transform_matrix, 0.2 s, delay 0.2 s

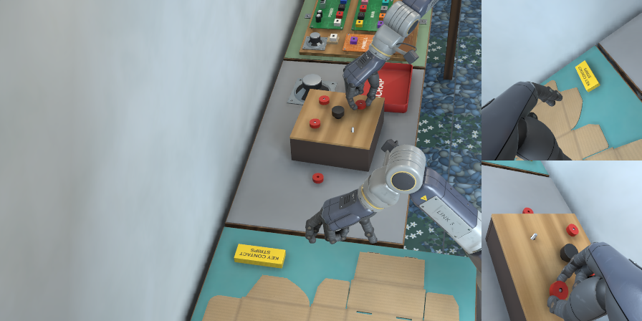R 489 -154 96, -1 -1 -100, 87 49 -1, 10, tips 17 30 124, 16 66 125, 7 44 67, -10 40 59, -21 39 53. L 501 358 163, 0 0 -100, -100 0 0, 96, tips 15 12 123, 23 -106 124, 6 -106 125, -10 -40 66, -21 -39 60. Base. Camera 424 1342 1288, 19 -71 -67, -98 -17 -10
right matrix: -0.491 0.871 -0.007 0.489 0.871 0.491 -0.008 -0.154 -0.003 -0.010 -1.000 0.096; gripper: 0.010; thumb: 0.017 0.030 0.124; index: 0.016 0.066 0.125; middle: 0.007 0.044 0.067; ring: -0.010 0.040 0.059; little: -0.021 0.039 0.053
left matrix: 0.000 -1.000 -0.001 0.501 -1.000 0.000 -0.001 0.358 0.001 0.001 -1.000 0.163; gripper: 0.096; thumb: 0.015 0.012 0.123; index: 0.023 -0.106 0.124; middle: 0.006 -0.106 0.125; ring: -0.010 -0.040 0.066; little: -0.021 -0.039 0.060
base: 0.000 0.000 0.000

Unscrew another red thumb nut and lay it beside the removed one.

right matrix: -0.861 0.508 0.000 0.491 0.508 0.861 0.001 -0.155 0.001 0.001 -1.000 0.097; gripper: 0.000; thumb: 0.016 0.047 0.118; index: 0.018 0.049 0.119; middle: 0.007 0.044 0.063; ring: -0.011 0.042 0.056; little: -0.021 0.040 0.052
left matrix: 0.000 -1.000 -0.002 0.501 -1.000 0.000 -0.002 0.358 0.002 0.002 -1.000 0.163; ring: -0.010 -0.040 0.067; little: -0.022 -0.039 0.060
